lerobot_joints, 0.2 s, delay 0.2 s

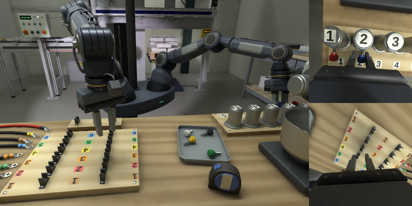R joints 28 29 12 67 -25 79 -14, 504 -450 962, 0 0 -100, 0 -100 0, 27. L joints 1 63 1 31 -8 70 -36, 737 208 908, 28 -20 -94, -56 -83 1, 27. Torso joints 445. Camera 914 -627 1231, -69 59 -41, 65 76 1
{"right_j1.pos": 27.7, "right_j2.pos": 29.2, "right_j3.pos": 11.8, "right_j4.pos": 67.1, "right_j5.pos": -25.4, "right_j6.pos": 78.8, "right_j7.pos": -14.2, "right_grip.pos": 25, "left_j1.pos": 1.0, "left_j2.pos": 63.1, "left_j3.pos": 0.8, "left_j4.pos": 30.7, "left_j5.pos": -8.4, "left_j6.pos": 69.7, "left_j7.pos": -36.1, "left_grip.pos": 24, "t1.pos": 444.9}

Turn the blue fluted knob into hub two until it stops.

{"right_j1.pos": 27.9, "right_j2.pos": 28.9, "right_j3.pos": 11.8, "right_j4.pos": 67.3, "right_j5.pos": -25.3, "right_j6.pos": 78.7, "right_j7.pos": -14.3, "right_grip.pos": 25, "left_j1.pos": 0.4, "left_j2.pos": 60.9, "left_j3.pos": 0.3, "left_j4.pos": 37.0, "left_j5.pos": -8.9, "left_j6.pos": 65.6, "left_j7.pos": -34.8, "left_grip.pos": 23, "t1.pos": 444.4}
